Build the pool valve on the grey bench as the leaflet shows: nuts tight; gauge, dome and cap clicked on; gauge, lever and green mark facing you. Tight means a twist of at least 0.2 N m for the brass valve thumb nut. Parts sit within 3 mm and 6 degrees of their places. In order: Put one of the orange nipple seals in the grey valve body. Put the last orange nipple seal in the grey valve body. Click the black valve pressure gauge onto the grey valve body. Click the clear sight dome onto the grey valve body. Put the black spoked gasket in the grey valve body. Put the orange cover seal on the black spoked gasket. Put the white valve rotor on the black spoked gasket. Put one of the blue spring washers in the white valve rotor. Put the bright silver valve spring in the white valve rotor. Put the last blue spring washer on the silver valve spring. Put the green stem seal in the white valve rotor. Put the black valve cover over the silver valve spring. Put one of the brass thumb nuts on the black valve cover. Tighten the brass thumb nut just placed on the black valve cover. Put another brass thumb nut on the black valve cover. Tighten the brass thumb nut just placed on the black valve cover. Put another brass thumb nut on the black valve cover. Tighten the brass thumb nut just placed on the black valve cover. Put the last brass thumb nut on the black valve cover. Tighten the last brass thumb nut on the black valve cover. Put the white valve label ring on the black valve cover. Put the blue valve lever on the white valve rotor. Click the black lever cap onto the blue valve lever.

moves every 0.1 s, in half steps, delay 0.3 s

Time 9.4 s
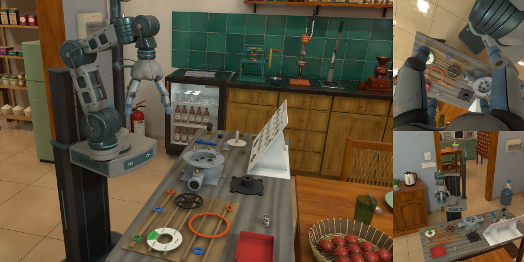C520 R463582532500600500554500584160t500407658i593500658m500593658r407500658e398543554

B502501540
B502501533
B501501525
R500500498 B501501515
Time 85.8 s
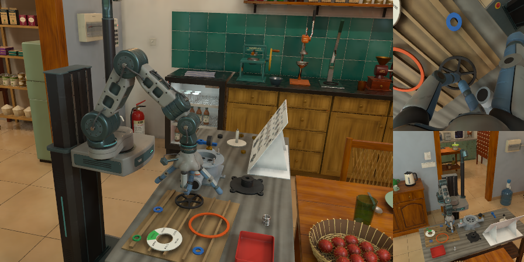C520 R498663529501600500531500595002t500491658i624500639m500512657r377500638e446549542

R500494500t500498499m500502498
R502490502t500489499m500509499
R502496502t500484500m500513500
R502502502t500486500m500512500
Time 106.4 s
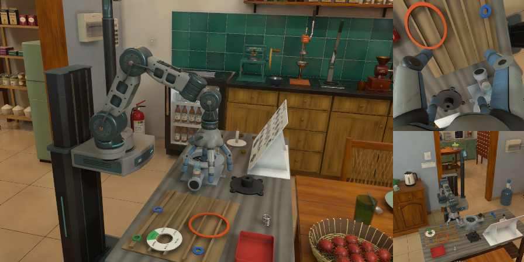C520 R516642529500600501488499599151t500414658i585500658m500584658r415500658e451547544

R503534400498482498500
R503542412498486500500
R505550428498490500500
R504554450498492498500e518538468
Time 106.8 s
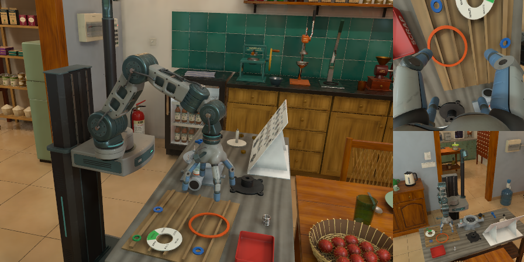C520 R516647506500600501473499596152t500414658i585500657m500585657r415500658e456552535

R502556470498494498500
R502548486498496500500
R504534496
R502518502
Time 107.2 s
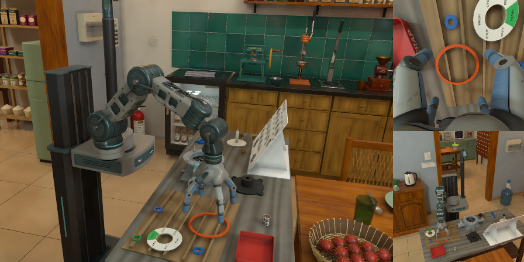C520 R517657492500600501466499594152t500414658i585500657m500585657r415500658e461559526

R498506502500500498500
hold
hold
hold
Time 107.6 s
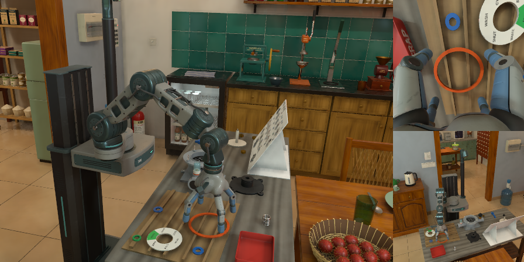C520 R517664491500600500465500593152t500414658i585500657m500585657r415500658e464563524

hold
R500512500
R500524500
R500534500
R500538500
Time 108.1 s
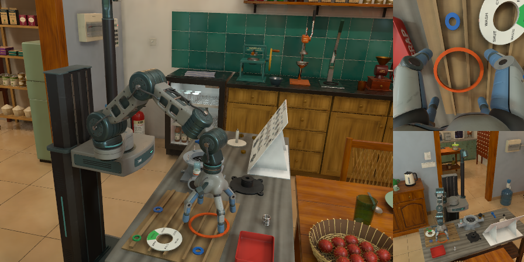C520 R517663491500600500464500593152t500414658i585500657m500585657r415500658e463563524

R500530500498500500500
R500520502
hold
hold
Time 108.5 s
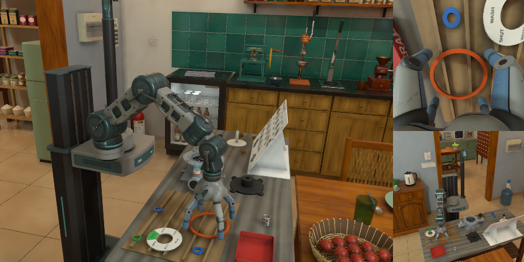C520 R517671491500600500464500593152t500414658i585500657m500585657r415500658e465566522

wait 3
Rt500512500i488500500m500488500r512500500
hold
Rt500511500i489500500m500489500r511500500
Rt500501501i496500501m500496501r503500501
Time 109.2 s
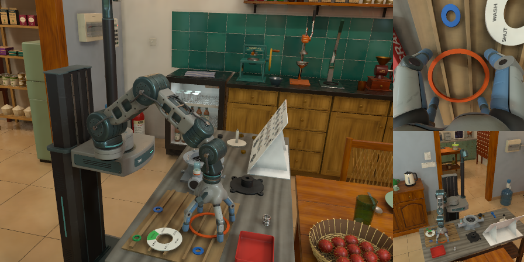C520 R517673491500600500464500593152t500414658i585500657m500585657r415500658e466566522

Rt500500501i496500501m500496501r503500501
Rm500497501
R500492500
R500478500
R500466500
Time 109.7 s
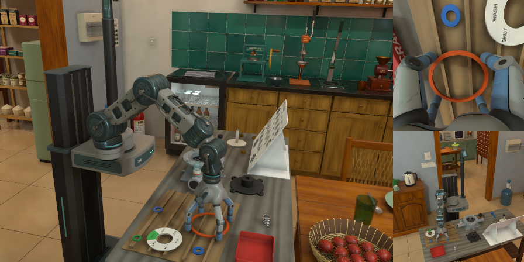C520 R517673491500600500464500593133t500424658i576500658m500576658r424500658e466566522

R500456500t500502499i497500500m500496500r503500500
R500462500
R500480500t500502500
hold
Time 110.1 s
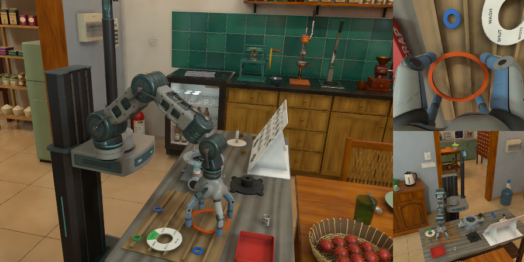C520 R517667491500600500464500593132t500424658i575500658m500575658r425500658e465564523

hold
Rt500503500i496500500m500496500r503500500
R500498500
R500486500r503500500
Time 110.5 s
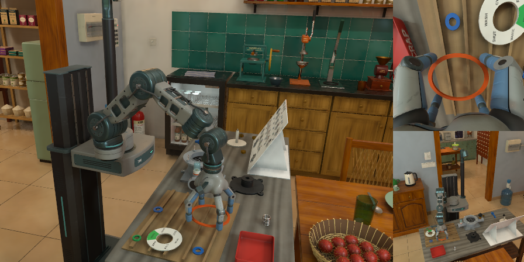C520 R517663491500600500464500593128t500426658i573500658m500573658r427500658e463562524

R500468502r503500500
R500452514t500503500i495500500m500495500r504500500
R500442526r504500500
R500444546t500502500i497500500m500497500r503500500
R499450562i499500500r501500500
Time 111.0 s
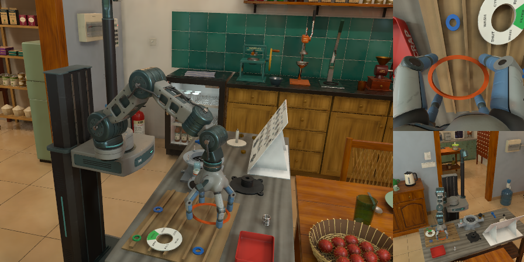C520 R517660492500600500464500593124t500428658i571500658m500571658r429500658e462561525

R497458580502502502500t500499500m500499500
R497464592m500500501r499500500
R497472600500502500500i501500500
R497480606500504500500m500501500
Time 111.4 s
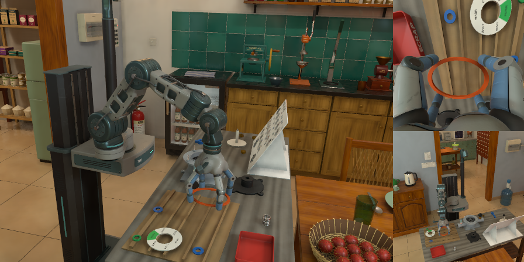C520 R517649500500600499465501593121t500430658i569500657m500569657r431500658e458554531

R497486608r499500500e482486538
R499492608502502502500e486492534
R497494608
R497494608502502500500
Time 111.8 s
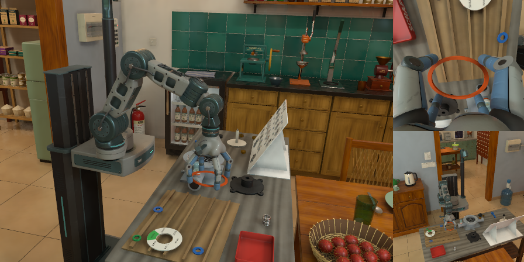C520 R516643521501600499467501594123t500428658i570500657m500570658r430500658e453548541

R499494608502502500500
R499496608502504502500
R499498608
R497500608502502500500
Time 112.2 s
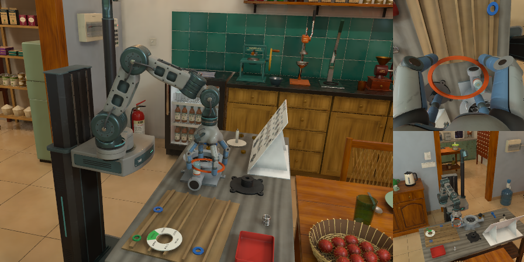C520 R516641544500600499468501595124t500428658i571500657m500571658r429500658e450546548

R497504608
R497510606500502500500
R497518596
R497526582
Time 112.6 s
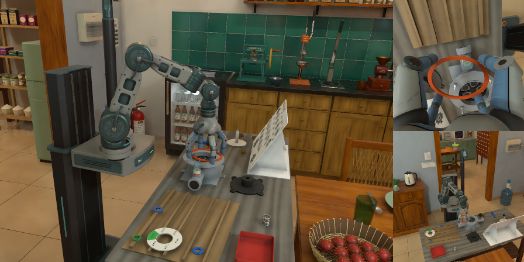C520 R515641568500600500471500596124t500428658i571500657m500571658r429500658e451545555

R499534560502500500500
R500538540
R500532520502500500500
R500520506
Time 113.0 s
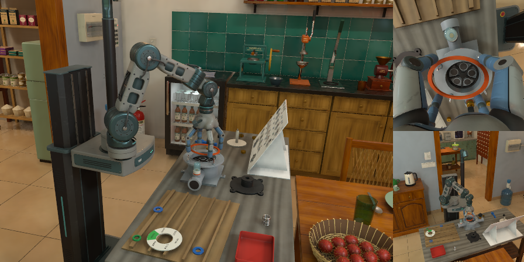C520 R515644588500600499472501596124t500428658i571500657m500571658r429500658e457545562

R500510500
hold
hold
hold
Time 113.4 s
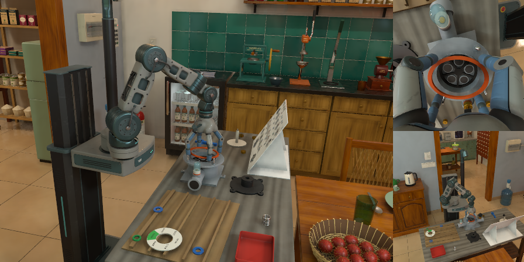C520 R515651594500600500472500596124t500428658i571500657m500571658r429500658e461547566

hold
R500504498e496510500
R498510498e496508500
R498512498
R500512500
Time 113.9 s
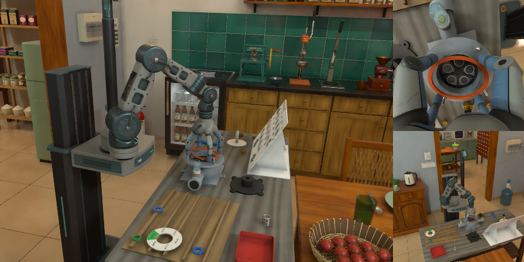C520 R515651594500600500472500596124t500428658i571500657m500571658r429500658e461547566

hold
hold
hold
hold
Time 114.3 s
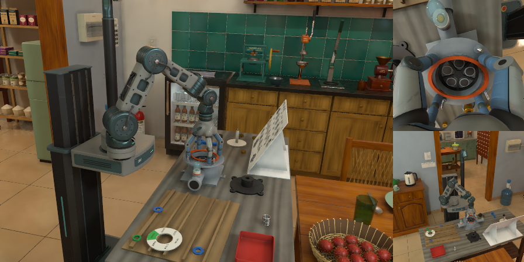C520 R514654593500600500472500596124t500428658i571500657m500571658r429500658e461548566

Rt500499500i501500500m500501500r498500500
Rt500495500i506500500m500506500r494500500
Rt500490500i511500500m500511500r489500500
Rt500490500i512500500m500511500r489500500
Rm500508500
Ri504500500
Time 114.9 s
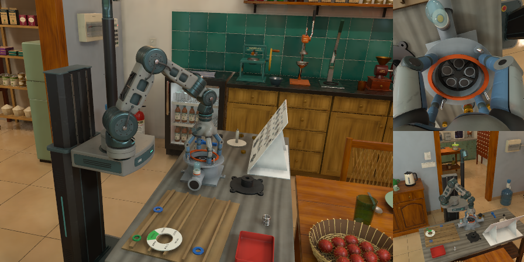C520 R514654593500600500472500596125t500428658i571500657m500571658r428500658e461548566

hold
hold
hold
hold
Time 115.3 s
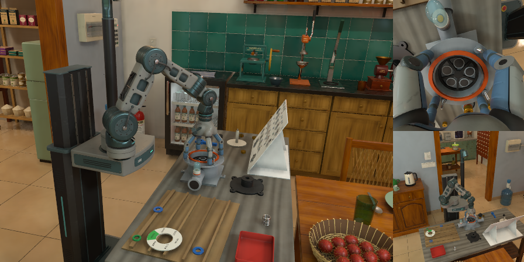C520 R514654593500600500472500596147t500417658i583500658m500583658r417500658e461548566

hold
hold
hold
hold
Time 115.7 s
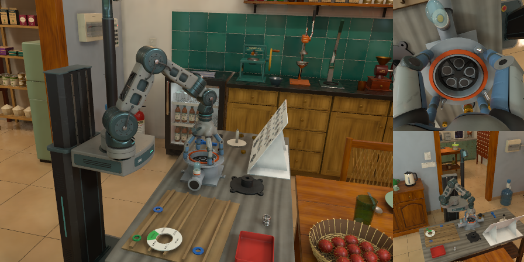C520 R514654593500600500472500596148t500417658i584500658m500584658r417500658e461548566

R500494500
R500486500
hold
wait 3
R500482500t500505500i494500500m500494500r505500500
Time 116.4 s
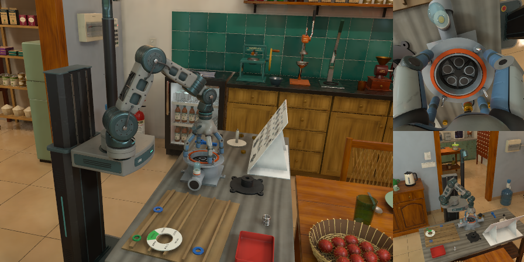C520 R514652593500600500472500596148t500417658i583500658m500584658r416500658e460548566

R502464502t500511500i488500500m500488500r511500500
R506446508t500511500
R510438518t500511500i489500500m500489500r510500500
R518440532t500511500i489500500m500489500r510500500
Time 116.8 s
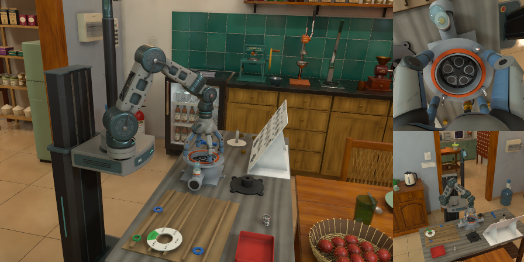C520 R514650593500600500472500596143t500420658i581500658m500581658r419500658e460548565

R524450546t500511500i488500500m500488500r511500500
R531462562t500511500i489500500m500489500r510500500
R539474574t500511500i488500500m500489500r510500500
R545486586t500511500i488500500m500488500r511500500
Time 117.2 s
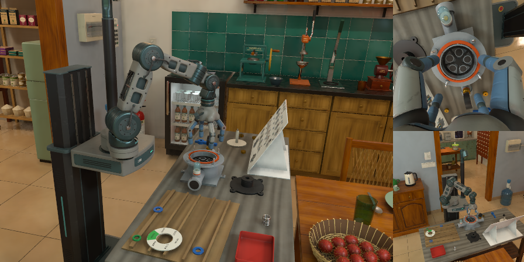C520 R516639597500600500472500596118t500432658i569500658m500569658r429500658e458546565

R549496594t500512500i488500500m500488500r511500500
R553504598t500512500i488500500m500488500r512500500
R553510600t500513500i488500500m500488500r512500500
R551516600t500513500i487500500m500487500r513500500e563542575
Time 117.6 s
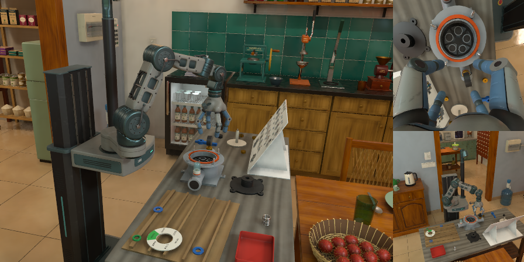C520 R524632612500600500472500596091t500446658i556500658m500556658r441500658e467548573

R551518600t500513500i487500500m500487500r513500500
R551520598t500506500i488500500m500487500r514500500
R553520598t500506500i494500500m500494500r508500500
R553520598t500503499i495500499m500495499r507500499
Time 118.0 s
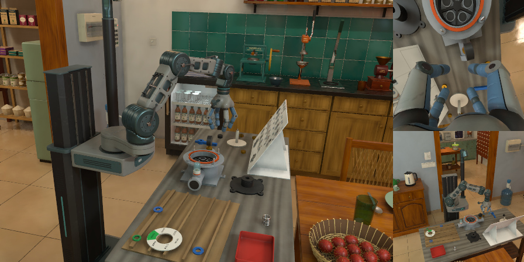C520 R537635636499600500472500596058t500463658i540500658m500540658r457500658e482555588

R551518598t500504499i496500499m500496499
R553520600t500501500i498500500m500498500r504500500
R553522598r502500500
R549524594t500499500
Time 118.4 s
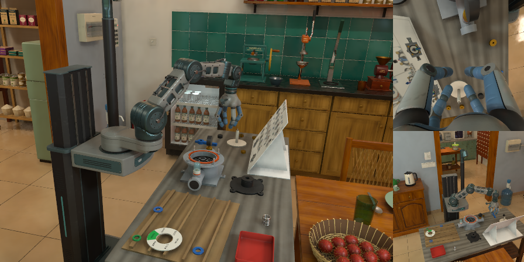C520 R548638657499600500472500596042t500470658i531500658m500531658r468500658e495564606

R547522588
R539522574
R532522556
R520518534
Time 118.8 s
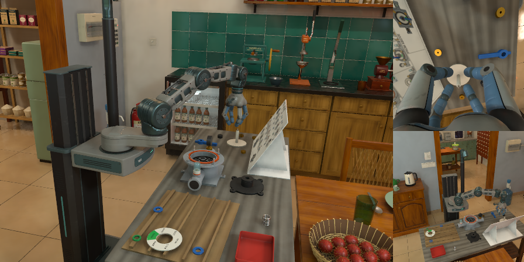C520 R558642675499600500472500596040t500471658i530500658m500530658r470500658e505576626

R512514518
R506508506500502498500
hold
R500498500500500498500
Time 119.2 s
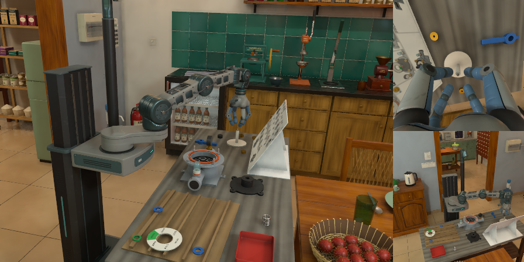C520 R564647688499600500472500596040t500470657i530500658m500530658r470500658e509587641

hold
hold
hold
R500510500
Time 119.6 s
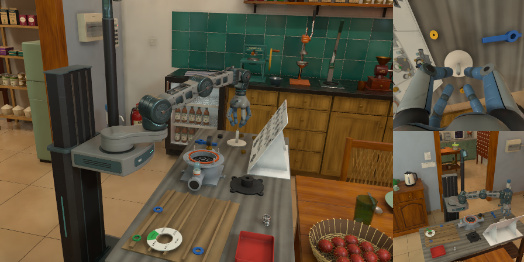C520 R565648688500600500473500596040t500470657i530500658m500530658r470500658e509588643

R500522500
R500538500e502502498
R502546500e502504496
R500544500
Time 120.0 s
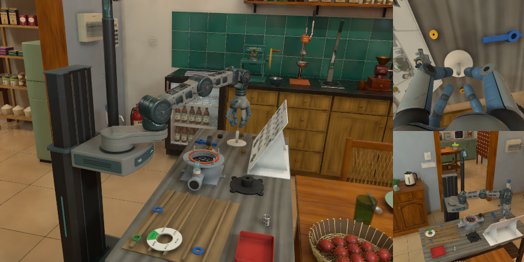C520 R565649688500600500473500596040t500470657i530500658m500530658r470500658e509588643

R500538500
R500526500
R500514500
R500506498
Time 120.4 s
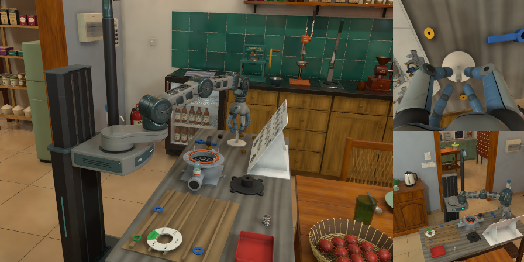C520 R565657688500600499473501596040t500470657i530500658m500530658r470500658e509589643

hold
hold
hold
hold
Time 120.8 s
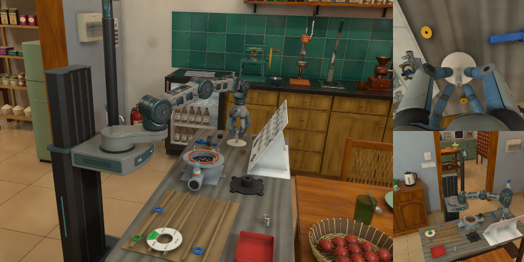C520 R565661688500600500473500596040t500470657i530500658m500530658r470500658e509591642

Rt500505500i494500500m500494500r506500500
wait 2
Rt500505500i494500500m500494500r506500500
Rt500505500i494500500m500494500r506500500
Rt500505500m500494500r506500500
Rt500505500i494500500m500494500r506500500
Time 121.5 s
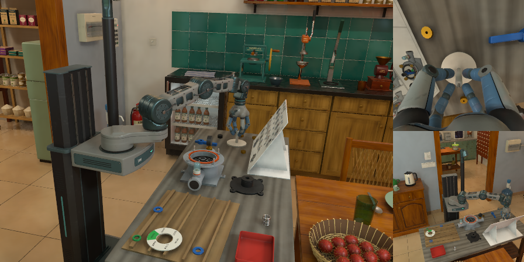C520 R565661688500600500473500596031t500475657i525500658m500525658r475500658e509591642

Rt500505500i494500500m500494500r506500500
Rt500505500i494500500m500494500r506500500
Rt500505500i499500500m500494500r506500500
Rt500503499i493500497m500494497r506500497
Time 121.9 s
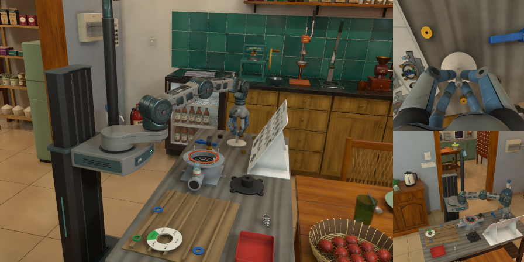C520 R565661688500600500473500596019t500481657i519500658m500518658r482500658e509591642

Rt500510494i482500490m500483490r517500490
Rt500514492i476500486m500478486r522500486
Rt500513492i478500487
R500494500
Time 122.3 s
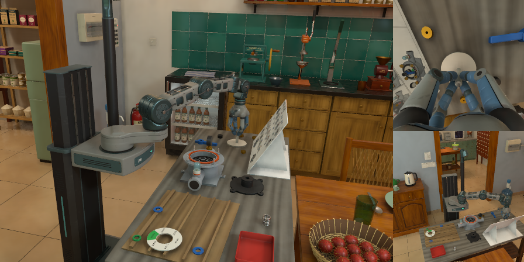C520 R565661688500600500473500596012t500484658i516500658m500515659r485500659e509591642

R500484500
R500468500
R498450500
R500444500t500513493i477500486m500478486r522500486
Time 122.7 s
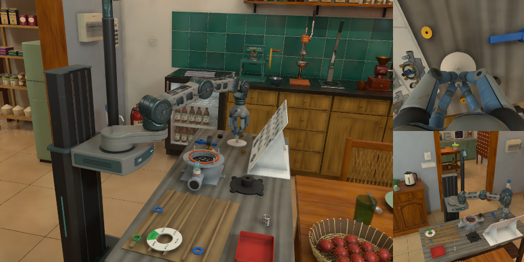C520 R565661688500600500473500596010t500485657i515500658m500514658r486500658e509591642

R498450500t500515492i475500484m500475484r524500484
R500466500t500516491i472500482m500473482r527500482
Rt500517490i471500481m500472481r528500481
R500496500
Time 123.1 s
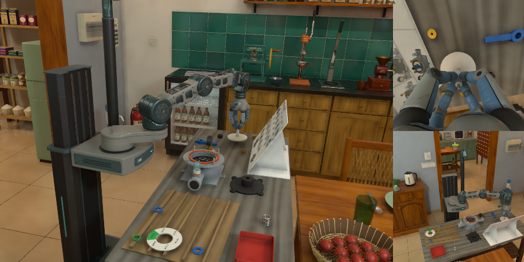C520 R565651689500600500473500596010t500485656i515500658m500514657r486500657e509587643

hold
hold
R498482500
R498464498e494480504
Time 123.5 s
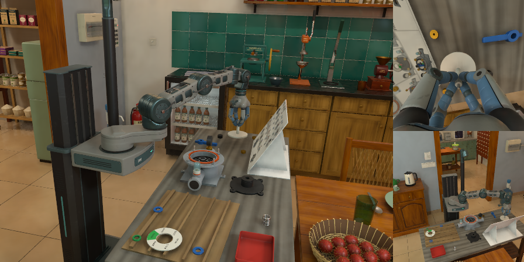C520 R565648689500600500473500596009t500485656i515500657m500513657r486500657e508586644

R494444490e488460498
R488434478e482446486
R480432462e476432466
R472438448e472422448
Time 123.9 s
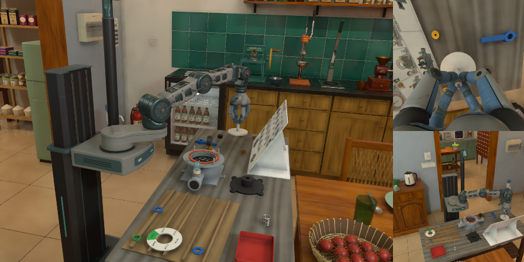C520 R564643688500600500472500596009t500485656i515500657m500513657r486500657e508584644

R463444430e465416428
R457452418e457418418
R451462408500500502500e455424412
R449470404e451434410
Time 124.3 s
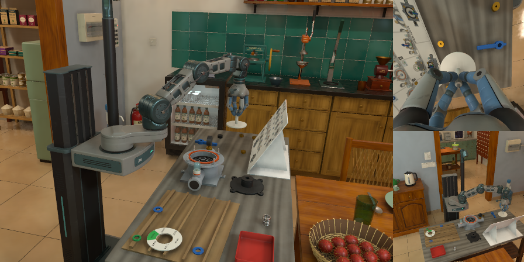C520 R561631681501600500473500596009t500485656i515500657m500513657r487500657e503570637

R447478400
R447482400
R447486400
R447488400
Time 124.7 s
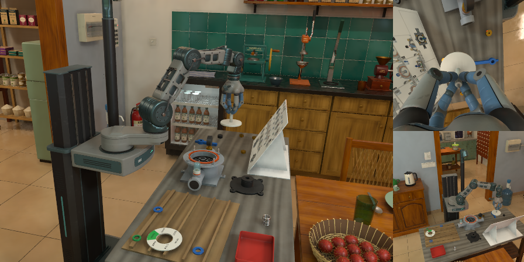C520 R550623660501600500473500596009t500485656i515500657m500513657r487500657e493554619

R447490400
R447490400
R447492400m501471480
R449496400
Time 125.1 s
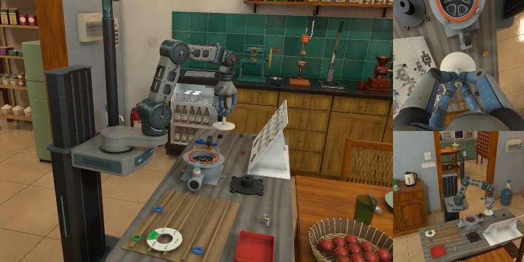C520 R538620639501600500473500596009t500485656i515500657m500513657r487500657e481545600

R449502402
R451508404
R455516414
R461524424500500502500
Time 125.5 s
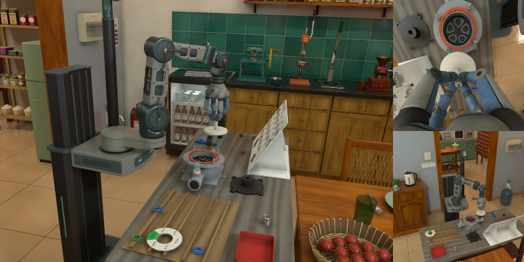C520 R527619617501600500473500596009t500485656i515500657m500513657r487500657e467541584

R467538438
R472548450
R482552468
R490552482
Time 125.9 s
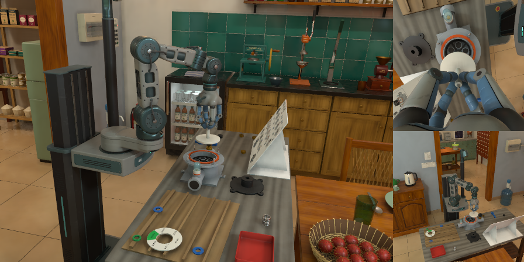C520 R519623601500600500472500596009t500485656i515500657m500513657r487500657e454540572

R496540492
R500524498
R500510500
hold
